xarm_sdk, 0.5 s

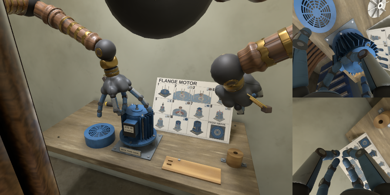R 579 -412 288, 78 -26 -57, 12 95 -27, 19, tips 0 -19 179, 19 0 178, 0 19 178, -20 0 178. L 490 57 192, 8 -16 -98, 97 22 4, 3, tips 0 12 163, 120 0 175, 1 -11 162, -119 0 175. Base. Camera -138 -316 569, 85 35 -39, 37 -93 -2
right.set_servo_cartesian([579.3, -411.8, 288.5, -154.4, 50.7, -167.0])
right.set_gripper_position(83)
right.move_thumb(0.0, -19.3, 178.6)
right.move_index(19.2, -0.2, 178.4)
right.move_middle(0.2, 19.3, 178.3)
right.move_ring(-19.6, -0.5, 178.3)
left.set_servo_cartesian([489.5, 56.9, 192.2, 177.6, 10.1, 102.5])
left.set_gripper_position(15)
left.move_thumb(0.0, 11.8, 162.7)
left.move_index(120.4, 0.1, 174.9)
left.move_middle(0.7, -11.2, 162.2)
left.move_ring(-119.2, -0.1, 175.4)
base.move(0.0, 0.0, 0.0)

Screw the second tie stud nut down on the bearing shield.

right.set_servo_cartesian([579.6, -412.4, 288.2, -154.4, 50.7, -166.9])
right.move_thumb(0.0, -19.4, 178.6)
right.move_index(19.4, -0.2, 178.5)
right.move_middle(0.2, 19.3, 178.2)
right.move_ring(-19.9, -0.4, 178.4)
left.set_servo_cartesian([490.0, 56.1, 190.6, 175.9, 0.5, 48.0])
left.set_gripper_position(0)
left.move_thumb(0.0, 5.1, 157.8)
left.move_index(116.5, 0.1, 176.4)
left.move_middle(-1.2, -3.1, 157.2)
left.move_ring(-116.0, -0.2, 177.2)
